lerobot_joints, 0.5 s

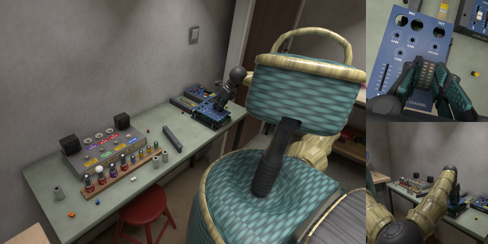R joints 127 84 65 120 91 80 26, 635 -471 96, 34 7 -94, 18 -98 -1, 28. Torso joints 484. Base. Camera -89 347 741, 64 -50 -59, -59 -81 5
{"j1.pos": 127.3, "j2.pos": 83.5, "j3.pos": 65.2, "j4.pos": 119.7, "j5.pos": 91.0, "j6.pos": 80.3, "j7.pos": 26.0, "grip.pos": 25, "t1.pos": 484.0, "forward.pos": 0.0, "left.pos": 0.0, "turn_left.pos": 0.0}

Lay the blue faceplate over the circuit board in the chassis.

{"j1.pos": 126.4, "j2.pos": 84.5, "j3.pos": 63.9, "j4.pos": 119.6, "j5.pos": 89.4, "j6.pos": 78.6, "j7.pos": 25.1, "grip.pos": 16, "t1.pos": 484.1, "forward.pos": 0.0, "left.pos": 0.0, "turn_left.pos": 0.0}
